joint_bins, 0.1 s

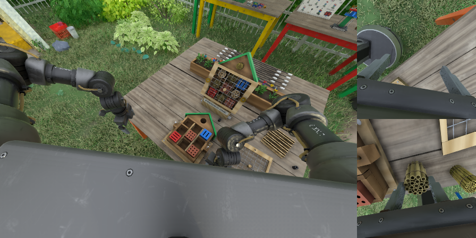R joints 65 20 -125 129 -62 -40 47, 214 -161 77, -11 7 -99, -55 -84 0, 51. L joints 88 48 -123 121 -60 -17 72, 390 325 160, 0 -1 -100, 100 7 0, 110. Torso joints 839. Base. Camera 115 8 776, 48 6 -88, 12 -99 0

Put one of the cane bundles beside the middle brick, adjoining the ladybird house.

132 127 128 134 125 130 135 95 128 128 128 128 128 128 128 255 128 128 128 128
